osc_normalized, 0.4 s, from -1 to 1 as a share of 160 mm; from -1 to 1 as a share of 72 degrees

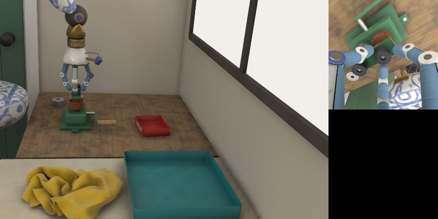R 400 5 139, 0 0 -100, -89 -45 0, 36, tips 0 -26 146, 23 13 147, -23 13 147. Base. Camera 444 -1360 586, 19 92 -35, 98 -17 8

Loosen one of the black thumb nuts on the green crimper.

[-0.003, 0.005, -0.028, 0.000, 0.000, 0.000, 0.83, 0.000, 0.032, 0.000, -0.034, -0.013, 0.001, 0.018, -0.016, 0.000, 0.000, 0.000, 0.000]
